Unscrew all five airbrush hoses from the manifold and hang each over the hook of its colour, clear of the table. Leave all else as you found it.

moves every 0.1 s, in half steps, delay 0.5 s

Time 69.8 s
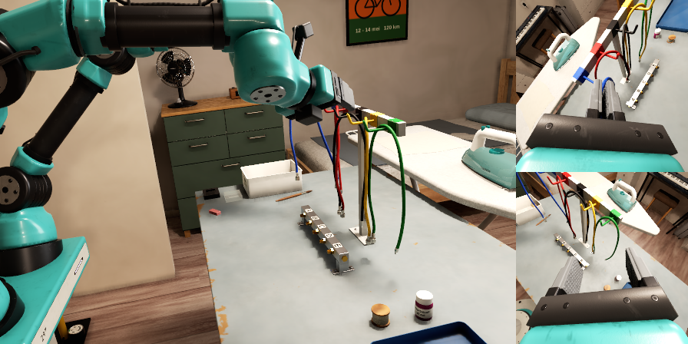C519 R529538432556544570583469454070 L524540541576549456435549442006

L521500504498498496500
L534502507500496494500
L544500508501496493500
L554510510500496492500
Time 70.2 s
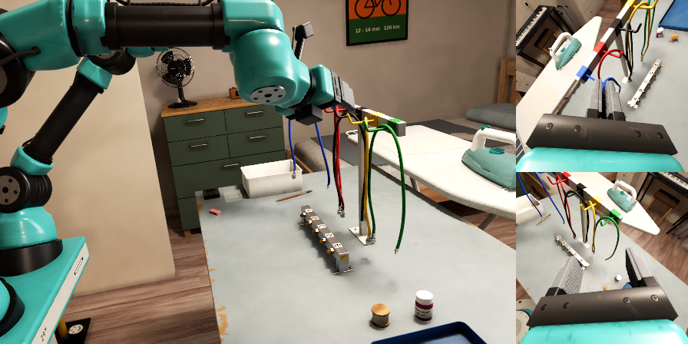C519 R529538432556544570583469454070 L524540542576549457435549442006

L553516511500496492500
L538530509500496497500
L523538505500498503500
L511534502
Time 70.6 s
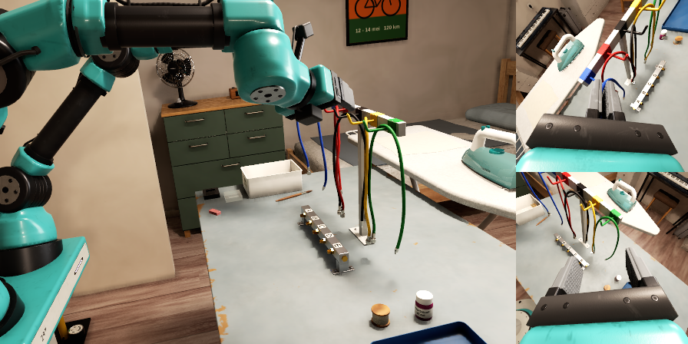C519 R529538432556544570583469454070 L529540543578546458438550440006

L504524498500500503511
L500510500
hold
hold
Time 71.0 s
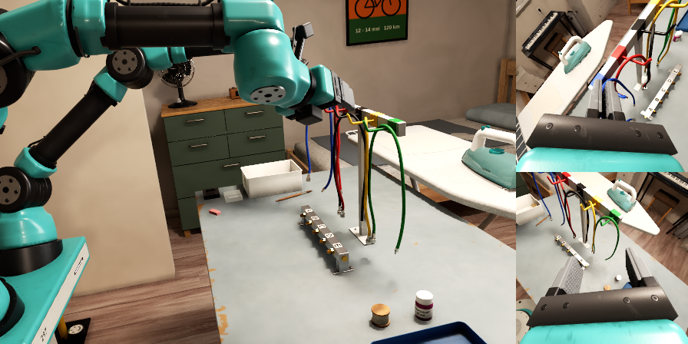C519 R529538432556545570583469454070 L539545545580544460441552439006

L500502500
hold
L500500500
hold
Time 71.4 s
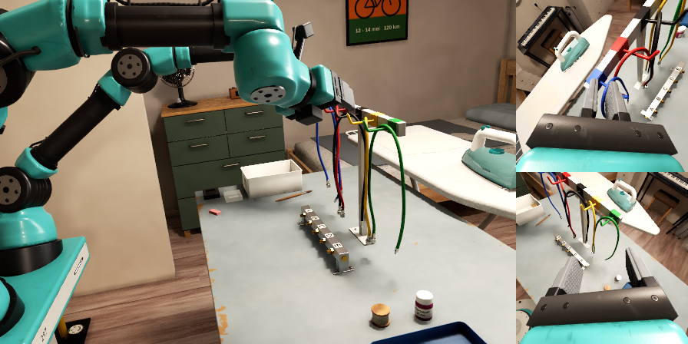C519 R529538432556544570583469454070 L540550545580545460440551439017

hold
L489492503499500501500
L472484507500500503505
L448472512500500503500
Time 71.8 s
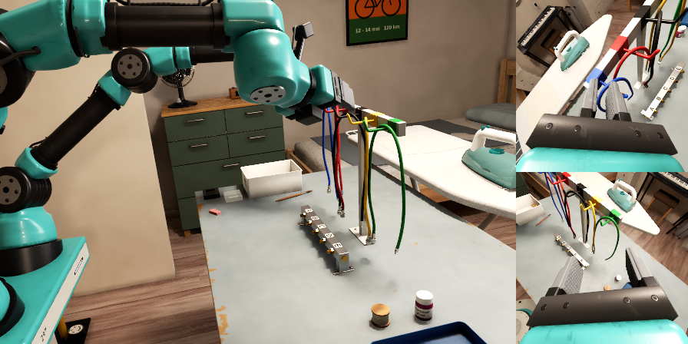C519 R529538432556544570583469454070 L540550545580545460440551439017

L427466514500502506529
L410462514500502508500
L401468512499502510540
L404472509499502507500
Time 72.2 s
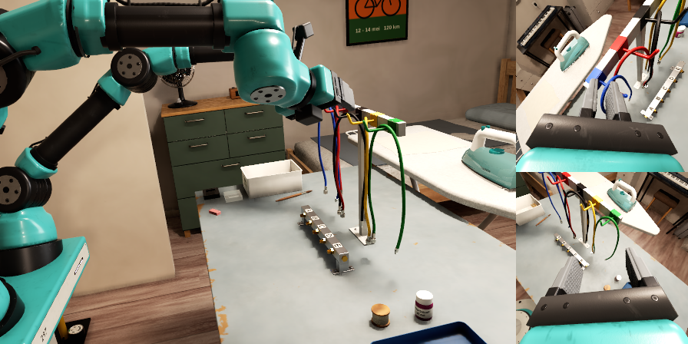C519 R529538432556544570583469454070 L538549545579546460439551439017

L411476507499504507500
L435484505
L459490503
L480496501500500503500
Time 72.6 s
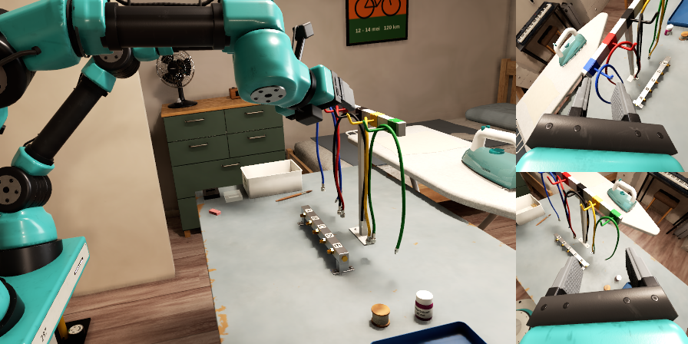C519 R529538432556544570583469454070 L521541548577549459437548439044

L494498500
hold
hold
hold
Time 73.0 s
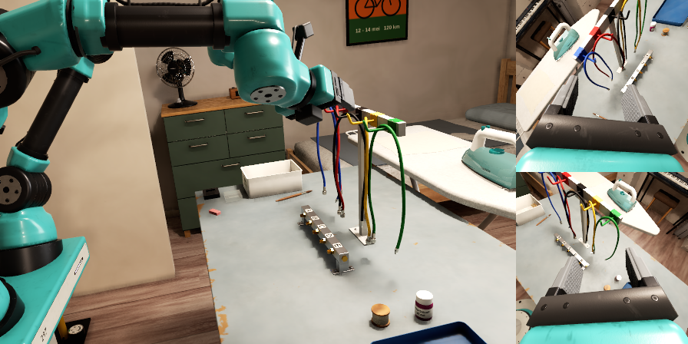C519 R529538432556544570583469454070 L504537550575551458434545440070

hold
hold
hold
hold
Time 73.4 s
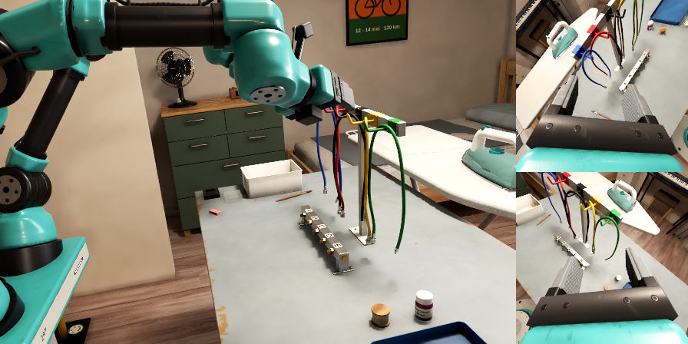C519 R529538432556544570583469454070 L503536550574552458434545440070

hold
hold
hold
hold
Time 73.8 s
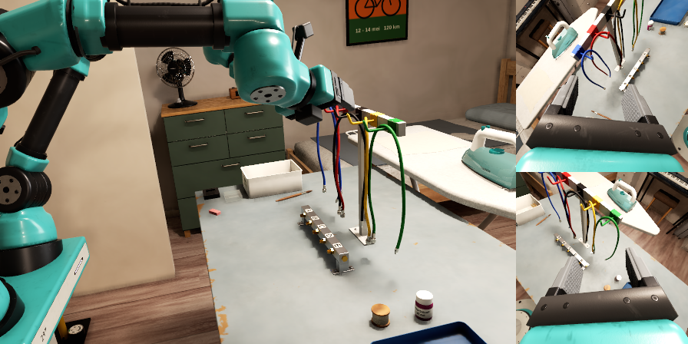C519 R529538432556544570583469454070 L503536550574552458434545440070

hold
hold
hold
hold
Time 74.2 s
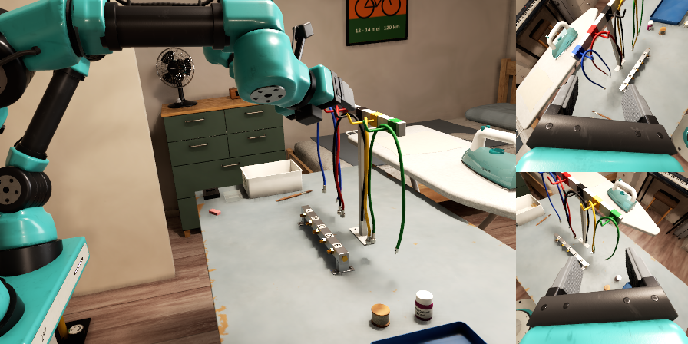C519 R529538432556544570583469454070 L503536550574552458434545440070

hold
hold
hold
hold
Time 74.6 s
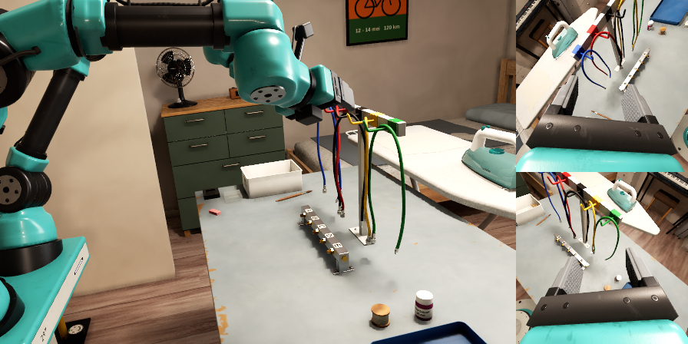C519 R529538432556544570583469454070 L503536550574552458434545440070

hold
hold
hold
hold
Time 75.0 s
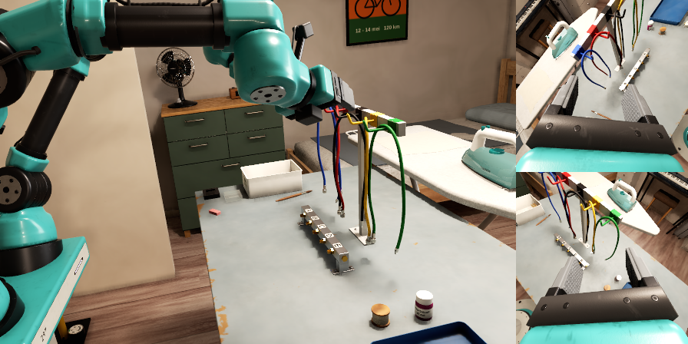C519 R529538432556544570583469454070 L503536550574552458434545440070

done
